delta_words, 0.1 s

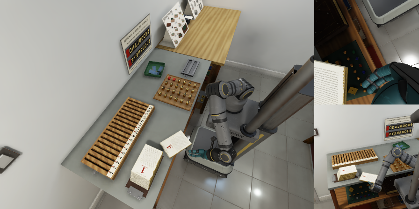R 163 873 288, -95 21 21, 23 97 8, 43, tips 12 12 104, 18 67 105, 3 67 105. Base. Camera 887, -3 81 59, 100 4 0

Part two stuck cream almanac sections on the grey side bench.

R right 25 up 13 away 26 ccw 11 tipright 11 open 2t500499500i500501500m500501500 B500500500
